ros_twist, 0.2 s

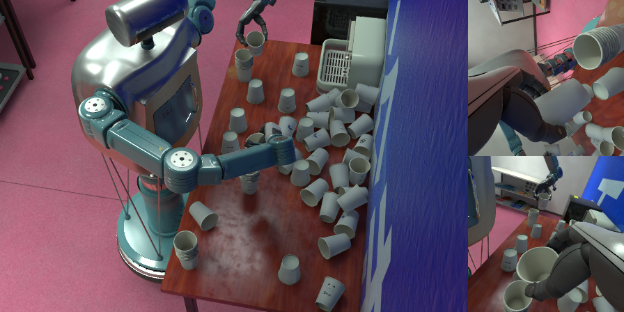R 421 37 258, -48 0 -88, -23 97 13, 58, tips 15 8 125, 21 81 125, 4 81 126. L 154 474 234, 63 -57 -53, 74 65 19, 58, tips 16 -11 124, 21 -84 125, 4 -83 125. Base. Camera 977 -943 1614, -34 52 -78, 85 52 -3

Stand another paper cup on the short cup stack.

right_twist: {linear: {x: -0.044, y: -0.004, z: -0.021}, angular: {x: -0.39, y: 0.56, z: -0.26}}
right_gripper: {position: 0.055}
right_thumb: {thumb_x: 0.000, thumb_y: 0.000, thumb_z: 0.000}
right_index: {index_x: 0.000, index_y: 0.000, index_z: 0.000}
right_middle: {middle_x: 0.000, middle_y: 0.000, middle_z: 0.000}
left_twist: {linear: {x: -0.126, y: 0.050, z: 0.008}, angular: {x: -0.61, y: -0.37, z: 0.13}}
left_gripper: {position: 0.054}
left_thumb: {thumb_x: 0.000, thumb_y: 0.000, thumb_z: 0.000}
left_index: {index_x: 0.000, index_y: 0.000, index_z: 0.000}
left_middle: {middle_x: 0.000, middle_y: 0.000, middle_z: 0.000}
cmd_vel: {linear: {x: 0.000, y: 0.000}, angular: {z: 0.00}}
